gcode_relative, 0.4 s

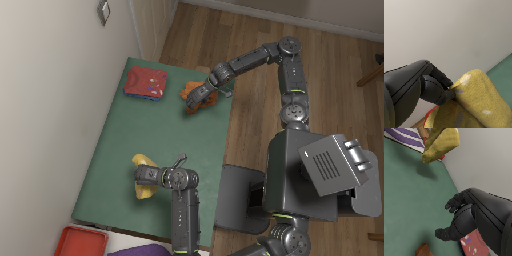R 434 -265 205, 7 5 -100, 76 65 8, 44, tips 13 11 104, 18 67 105, 3 67 105, -10 68 102, -23 70 91. L 574 95 312, 34 0 -94, -94 0 -34, 0, tips 12 -31 104, 18 -44 106, 3 -42 107, -11 -38 103, -23 -40 92. Base. Camera 427 216 1155, 1 -36 -93, -98 -20 7

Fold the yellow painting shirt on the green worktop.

T1 G91 G1 X0.2 Y-2.5 Z-0.8 A0.1 B0.0 C0.0 S44.3
T2 G91 G1 X0.2 Y-2.8 Z0.1
M100 (base) 2.5 -81.8 -0.1
